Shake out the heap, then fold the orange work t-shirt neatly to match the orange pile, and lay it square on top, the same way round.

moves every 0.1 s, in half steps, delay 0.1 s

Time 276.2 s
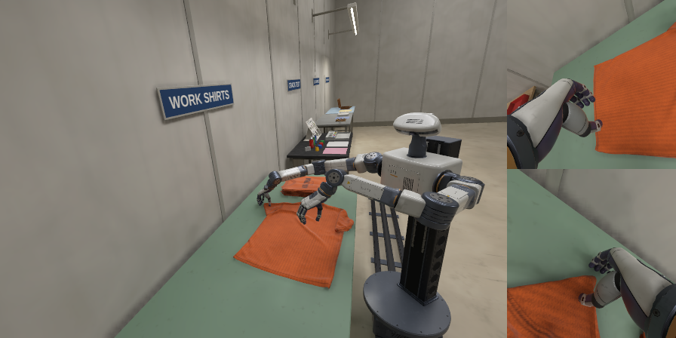C519 R496695610506600496415507552060t515509625i521584626m504584625r488586622l473583611e595640621 L545641469500600500599500485040t515481624i521426625m504426625r487425622l473423609e632609413

R500504500
hold
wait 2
Rt500505500i500496500m500495500r500495500l499502498
R502502500
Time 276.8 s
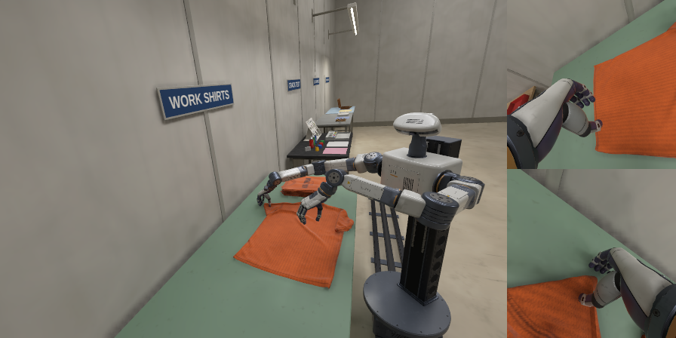C519 R496695610506600496415507552059t515510625i521584626m504584625r488584622l473585611e595640620 L545641469500600500599500485040t515481624i521426625m504426625r487425622l473423609e632609413

R504502498i500496500m500495500r500495500
R504500498t500504500i500495500m500495500r500495500l500497500
R504500498t500504500i500495500m500495500r500495500l500494500
Rt500504500i500495500m500495500r500494499
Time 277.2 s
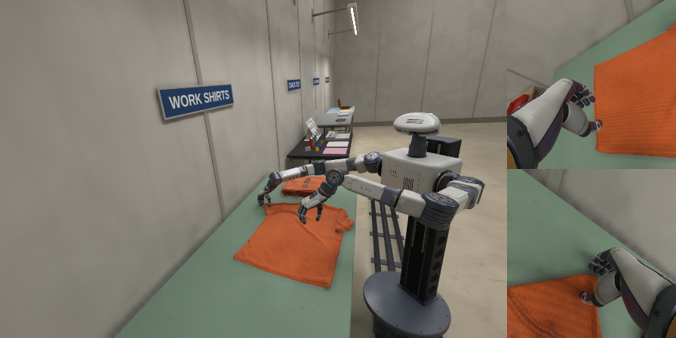C519 R497695610506600496415507552047t515516625i521578626m504576625r488578622l473582609e596640621 L545641469500600500599500485040t515481624i521426625m504426625r487425622l473423609e632609413

R504500500t500504500i500494500m500495500r500494499l500496500
R504500498t500504500i500494500m500495500r500495500l500495500
R504500498t500504500i500494500m500495500r500495500l500495500
R504500498t500505500i500494500m500495500r500496500l500495500
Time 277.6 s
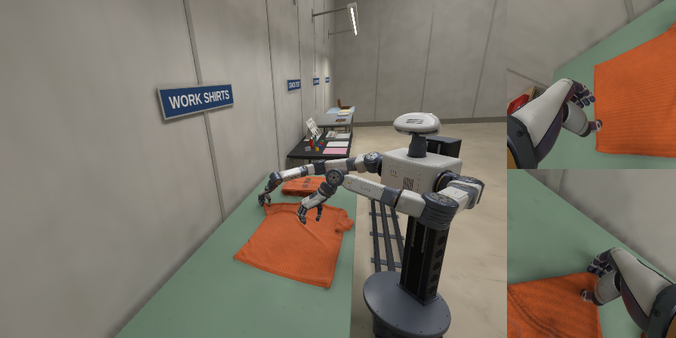C519 R498695609506600496415507552037t515519625i521571626m504571625r488572622l473576609e596640622 L545641469500600500599500485040t515481624i521426625m504426625r487425622l473423609e632609413

R504500498t500505500i500494500m500495500r500495500l500495500
Rt499505500i500494500m500495500r500495500l500495500
R502500498t499506500i500494500m500495500r500495500l500495500
R504500498t500506500i500494500m500495500r500495500l500495500
